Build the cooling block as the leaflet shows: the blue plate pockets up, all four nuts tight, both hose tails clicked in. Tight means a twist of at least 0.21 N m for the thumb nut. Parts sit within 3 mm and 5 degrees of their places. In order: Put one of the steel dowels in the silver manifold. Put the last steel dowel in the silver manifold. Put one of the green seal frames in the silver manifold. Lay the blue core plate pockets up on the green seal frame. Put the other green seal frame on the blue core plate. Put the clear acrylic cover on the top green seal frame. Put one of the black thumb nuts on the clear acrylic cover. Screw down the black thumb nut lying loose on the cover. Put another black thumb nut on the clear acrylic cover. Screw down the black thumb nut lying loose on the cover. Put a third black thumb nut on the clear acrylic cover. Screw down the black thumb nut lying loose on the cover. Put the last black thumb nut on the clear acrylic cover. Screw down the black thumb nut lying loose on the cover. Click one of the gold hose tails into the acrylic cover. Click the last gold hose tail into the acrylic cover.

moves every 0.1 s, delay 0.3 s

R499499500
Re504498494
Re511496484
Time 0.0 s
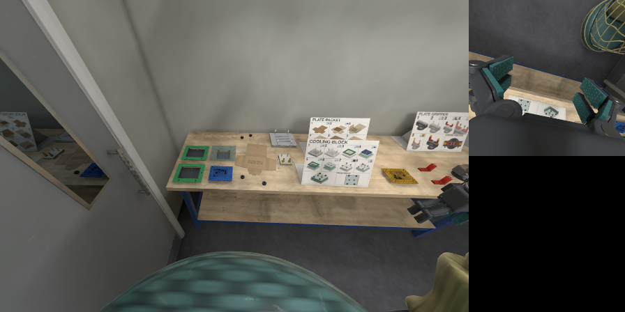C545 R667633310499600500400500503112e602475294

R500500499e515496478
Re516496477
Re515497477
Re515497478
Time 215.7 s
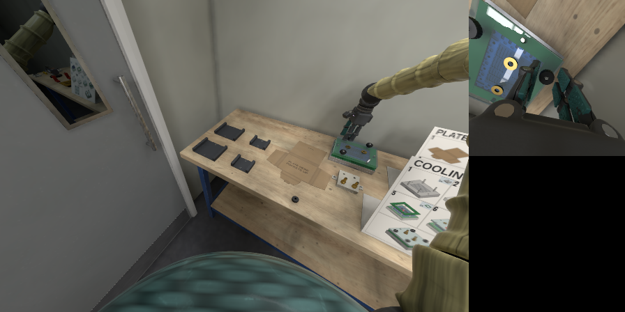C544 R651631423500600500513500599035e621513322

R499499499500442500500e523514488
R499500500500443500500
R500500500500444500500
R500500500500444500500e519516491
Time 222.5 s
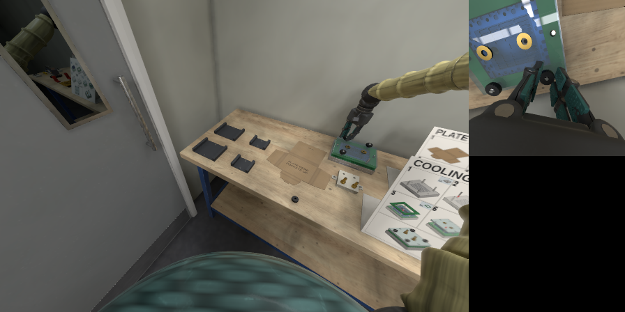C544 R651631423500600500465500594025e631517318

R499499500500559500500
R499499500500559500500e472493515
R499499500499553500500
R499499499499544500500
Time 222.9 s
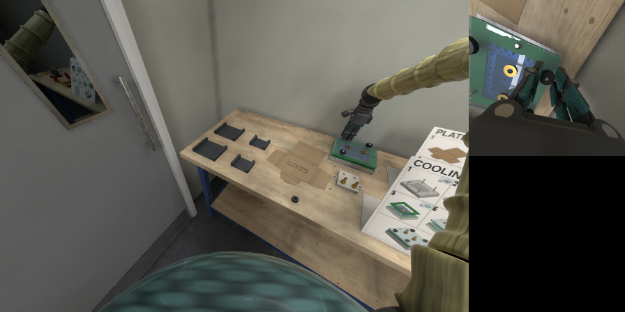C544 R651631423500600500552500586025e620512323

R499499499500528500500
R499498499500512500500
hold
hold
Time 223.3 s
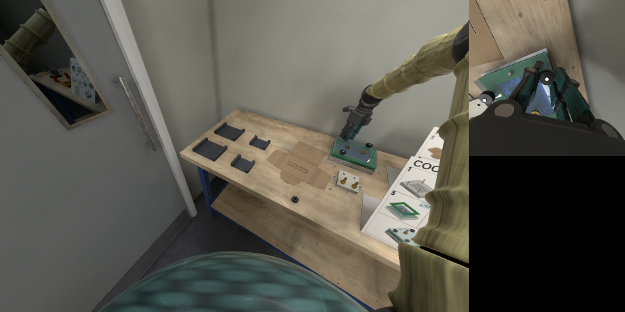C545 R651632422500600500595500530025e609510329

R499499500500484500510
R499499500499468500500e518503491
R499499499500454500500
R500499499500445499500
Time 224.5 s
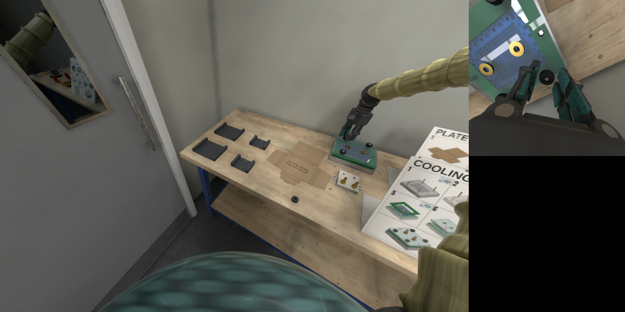C545 R651631423500600500469500595035e627515319

R499500500500443500500
R499499500500444500500e518515491
R499500500500445499500
R499500500500445499500
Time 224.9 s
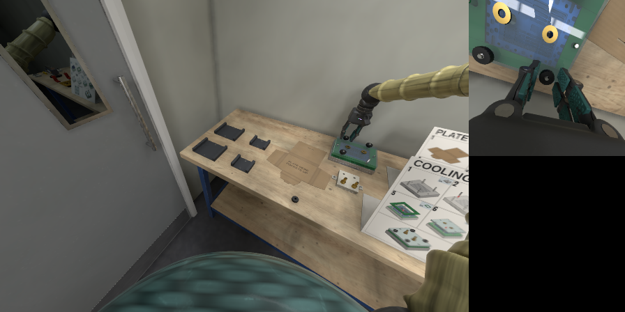C545 R652631422500600500407500538035e637522314

R499500500500446500500e514515493
R499499500500446500500
R500500499500451500500
R499499499500457500500
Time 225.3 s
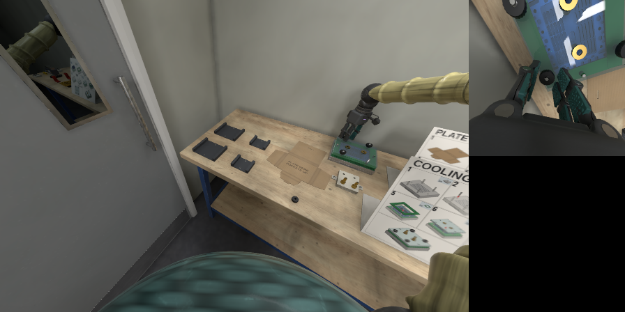C545 R651632423500600500410500457035e644527312

R499499500500476500483
R499499500500505500500e501501499
R499499500500531500500e497496501
R499499500500546500500
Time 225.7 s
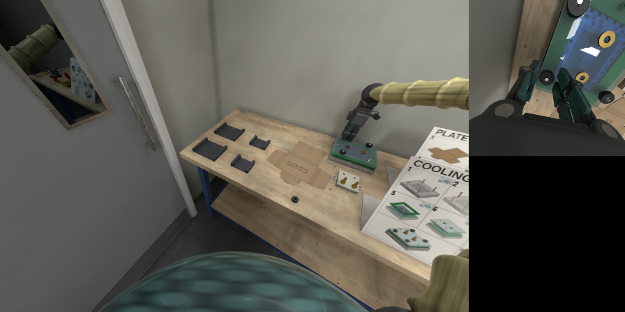C545 R652632422500600500457500410035e648532309

R499499500500552500500
R499499500500553500500
R499499500500555500500e488487505
R499499500500555500500
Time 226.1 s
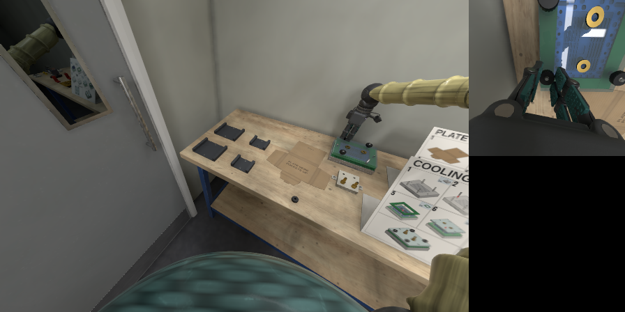C544 R651632423500600500420500440025e647531310

R499499500500556500500
R499499500500557500500e483486508
R499499500500557500500
R499499500500556500500
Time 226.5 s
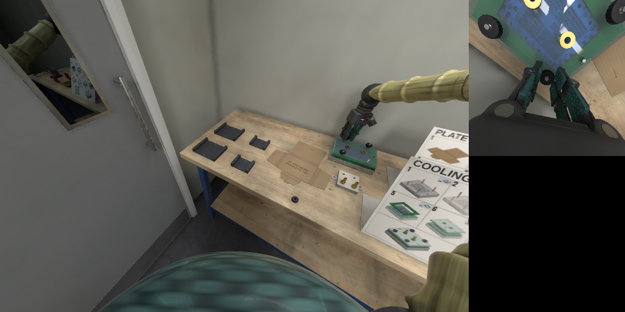C544 R651632423500600500402500518025e641525313

R499499500500556500500e480487510
R499499500500558500500
R499499500500558500500
R499499500500559500500e474489513
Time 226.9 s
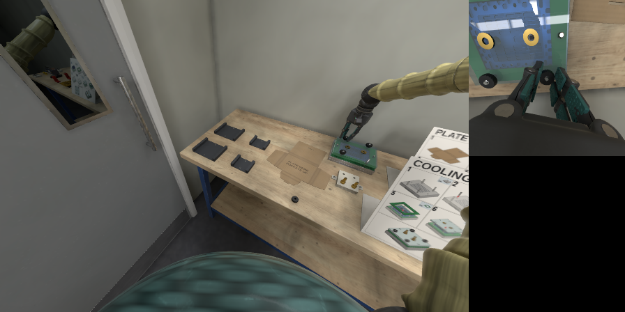C544 R651632423500600500449500586025e633519317

R499499500499560500500
R499499499499559500500
R499498499500558500500e472492514
R499498500500552500500
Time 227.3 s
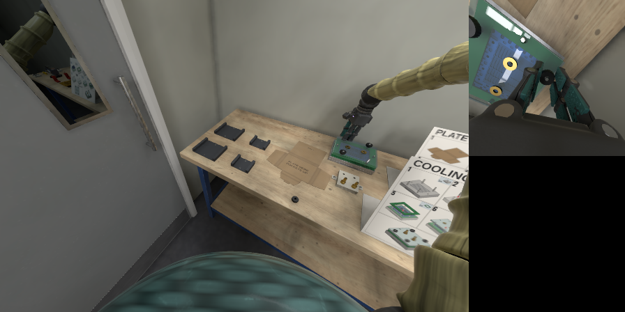C545 R651632423500600501534500594025e623514322

R499498499499542500510
R499498500499516500500
R499499500500485499500e509501495
R501500499500462499500
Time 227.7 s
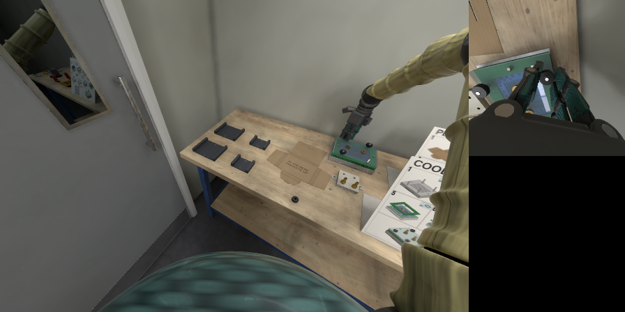C545 R651632422499600500592500540025e611511327

R501500499500448500500
R500500500500442500500e530507485
R499499500500440500500
R499499499500441500500
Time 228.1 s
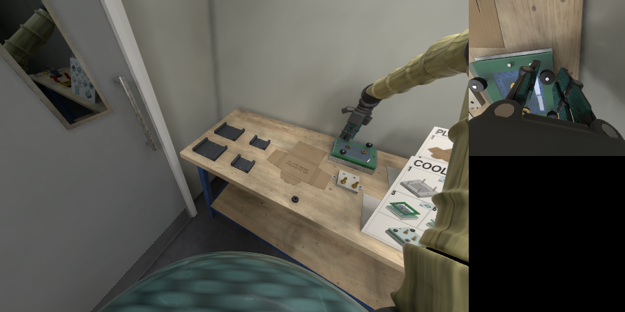C544 R651631422500600500577500564035e613511327

R499500500500441500500e526512486
R499500500500442499500
R500500499500443500500e524513488
R499499500500444500500
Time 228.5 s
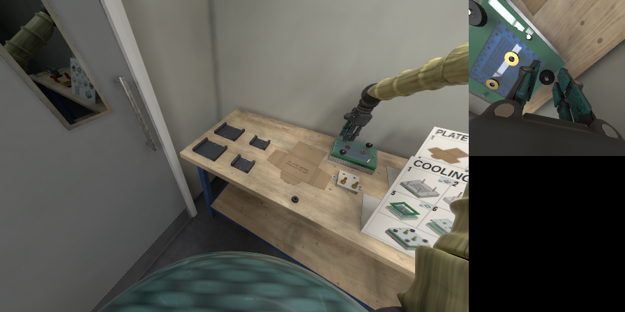C545 R651632422500600500498500600035e624514321

R500500500500444500500e521515490
R499500500500443500500
R500499499500443500500
R499499500500444500500e517515491
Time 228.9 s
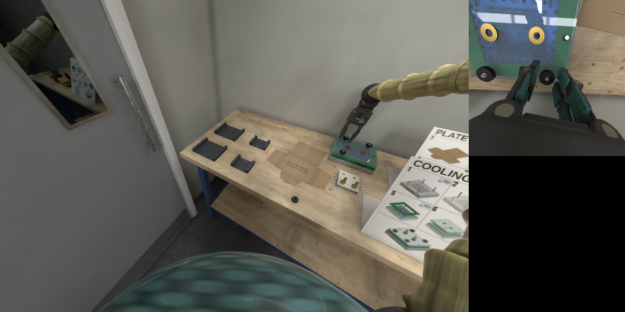C544 R651632423500600500423500564035e634520316

R499500500500445500500
R500500500500446500500
R499499500501447500500e512512493
R499499499501448500500
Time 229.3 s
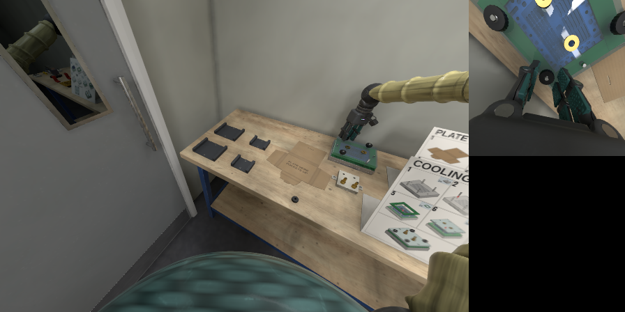C545 R652632423500600500401500484035e642526312

R499500499500453499500
R499500500500466499483e507509497
R498499500500494500500
R500499499500522500500
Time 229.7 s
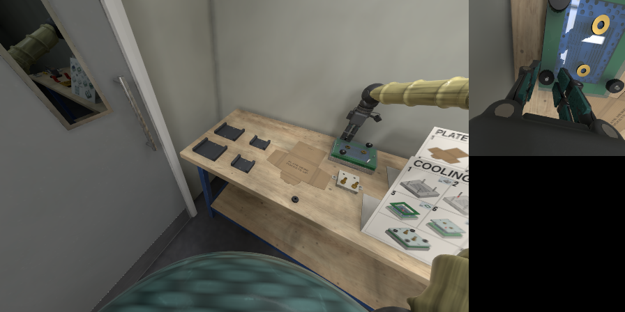C544 R652632422500600500441500419035e647532310

R500499500500541500500
R499499500500551500500e491489503
R499499500500554500500
R500499499500554500500
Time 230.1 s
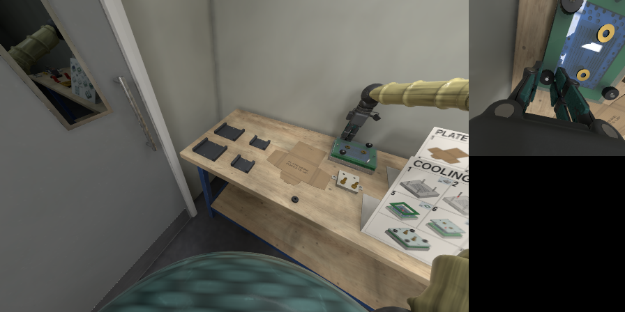C545 R651632423500600500439500421025e648533309

R499499499500555500500
R499499499500556500500e486487507
R499499499499556500500
R499499499499557501500
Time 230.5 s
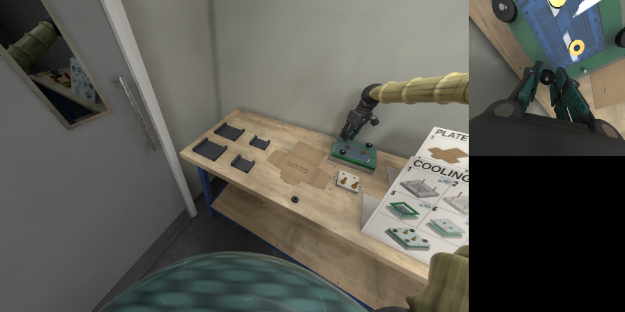C545 R651632423500600500401500489025e644527311

R499499499500557501500e482486509
R499499499500557500500
R499499499500557500500e479487511
R499499499499558500500
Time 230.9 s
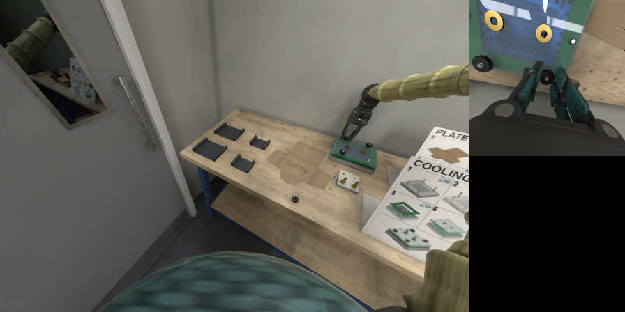C545 R651632423500600500426500567025e637521315

R499498499499559500500
R499498499500559500500e474489513
R499498500500560500500
R499498500499559500500
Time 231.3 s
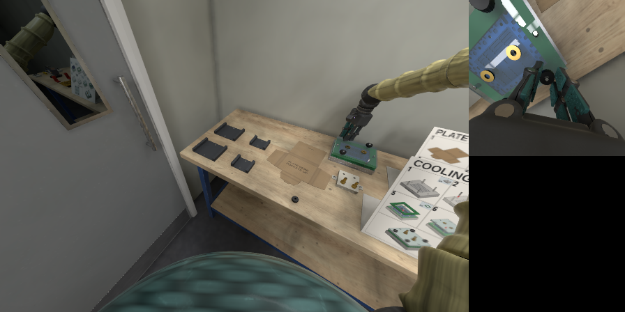C545 R651632422500600500503500600025e628516319

R499498500499555500500e473494514
R499498500499546499500
R499498500500534499500
R499498500500516500500
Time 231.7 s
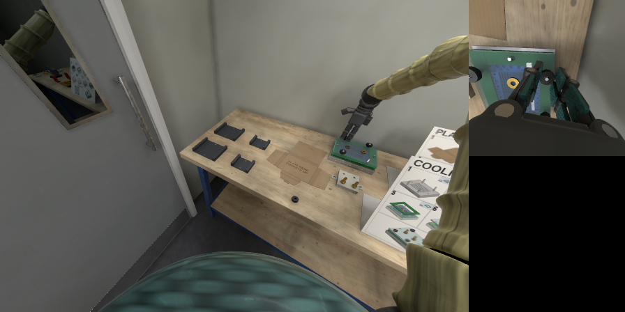C545 R651632422499600500579501561025e616512325

R499498500500504500500
hold
hold
R499498500500485500510
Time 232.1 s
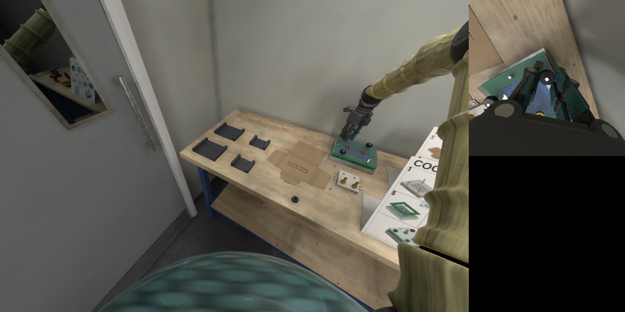C545 R651632422500600500597500525025e609511329

R499498500500469500500e517501491
R499499499500454500500
R500500499500445500500e528506485
R500500500500441500500
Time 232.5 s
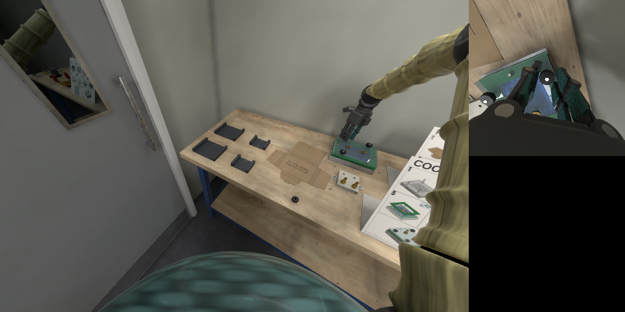C545 R651632422500600500592500539035e610511329

R500500500500441500500
R499500500500441500500e528511486
R499500500500441500500
R500500499500442500500
